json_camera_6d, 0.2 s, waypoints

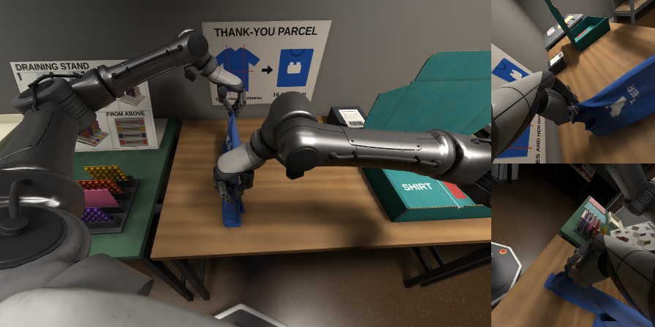R -24 75 505, 0 67 74, -100 4 -3, 0, tips 19 53 130, 29 61 136, 5 59 135, -11 55 131. L -46 -181 717, 0 66 75, -100 5 -4, 0, tips 19 -50 131, 25 -64 137, 6 -60 135, -11 -54 131. Base. Head 22 48. Camera 1366, 0 -67 -75
{"right": {"position": [-0.024, 0.075, 0.505], "rotation": [0.055, 0.742, -0.669, -0.998, 0.043, -0.034], "gripper": 0.000, "thumb": [0.019, 0.053, 0.130], "index": [0.029, 0.061, 0.136], "middle": [0.005, 0.059, 0.135], "ring": [-0.011, 0.055, 0.131]}, "left": {"position": [-0.046, -0.181, 0.717], "rotation": [0.060, 0.746, -0.663, -0.998, 0.047, -0.038], "gripper": 0.000, "thumb": [0.019, -0.050, 0.131], "index": [0.025, -0.064, 0.137], "middle": [0.006, -0.060, 0.135], "ring": [-0.011, -0.054, 0.131]}, "base": [0.000, 0.000, 0.000], "head": [0.384, 0.838]}

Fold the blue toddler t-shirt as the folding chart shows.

{"right": {"position": [-0.035, 0.071, 0.500], "rotation": [0.055, 0.742, -0.668, -0.998, 0.042, -0.036], "gripper": 0.000, "thumb": [0.022, 0.081, 0.113], "index": [0.021, 0.038, 0.125], "middle": [0.006, 0.048, 0.129], "ring": [-0.011, 0.055, 0.131]}, "left": {"position": [-0.057, -0.186, 0.710], "rotation": [0.060, 0.745, -0.664, -0.998, 0.046, -0.038], "gripper": 0.000, "thumb": [0.022, -0.081, 0.113], "index": [0.021, -0.037, 0.124], "middle": [0.006, -0.048, 0.129], "ring": [-0.011, -0.054, 0.131]}, "base": [0.000, 0.000, 0.000], "head": [0.383, 0.838]}
